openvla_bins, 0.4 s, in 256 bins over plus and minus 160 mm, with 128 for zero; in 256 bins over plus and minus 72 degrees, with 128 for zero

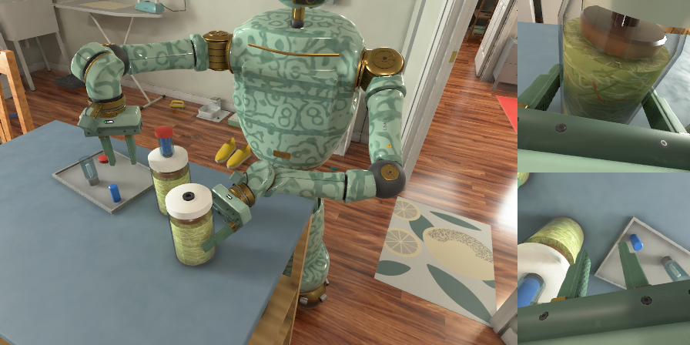R -313 -32 736, -3 81 59, -99 7 -14, 36. L -143 132 708, -74 55 -39, -66 -46 60, 93. Base. Camera 594, 3 -81 -59

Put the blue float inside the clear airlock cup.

85 149 179 128 125 126 84 128 128 128 128 128 128 200 128 128 128
